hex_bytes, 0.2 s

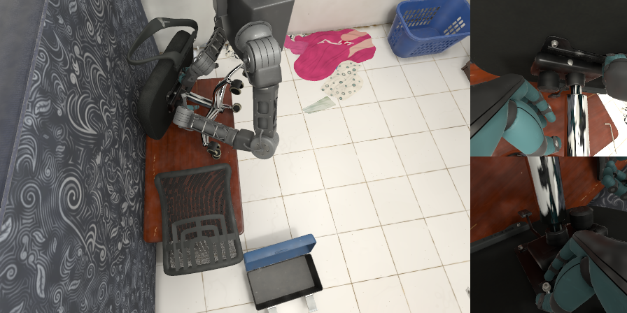R -249 1152 858, -54 44 72, -31 69 -65, 11, tips 15 28 124, 15 65 125, 6 43 74, -10 40 66. L -190 1173 676, 53 62 58, 82 -55 -17, 22, tips 15 -29 124, 21 -66 126, 4 -66 125, -12 -66 122. Base. Camera 1839, 1 94 34, 100 -1 0

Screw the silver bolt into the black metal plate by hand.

800800800800800800F317FE8328008017C4801800800800800800800800800800800800800C49800800800800800800800800800800800800800800800
